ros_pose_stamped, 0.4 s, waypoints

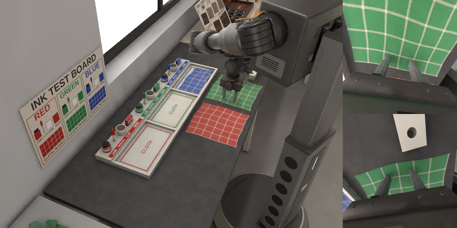R 430 -213 18, 0 0 -100, -93 -36 0, 50. L 360 -37 18, 0 0 -100, -93 -37 0, 50. Base. Camera -484 1092 1075, 58 -49 -65, -65 -76 0
right_pose: {position: {x: 0.4300, y: -0.2134, z: 0.0179}, orientation: {x: -0.825, y: 0.565, z: 0.000, w: 0.002}}
right_gripper: {position: 0.0502}
left_pose: {position: {x: 0.3604, y: -0.0366, z: 0.0177}, orientation: {x: -0.827, y: 0.562, z: 0.000, w: 0.001}}
left_gripper: {position: 0.0504}
base: {forward: 0.0000, left: 0.0000, turn_left: 0.000}

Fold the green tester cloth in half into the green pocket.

right_pose: {position: {x: 0.4300, y: -0.2134, z: 0.0139}, orientation: {x: -0.828, y: 0.561, z: -0.001, w: -0.002}}
left_pose: {position: {x: 0.3604, y: -0.0366, z: 0.0157}, orientation: {x: -0.827, y: 0.562, z: 0.000, w: 0.001}}
base: {forward: 0.0002, left: 0.0000, turn_left: 0.001}
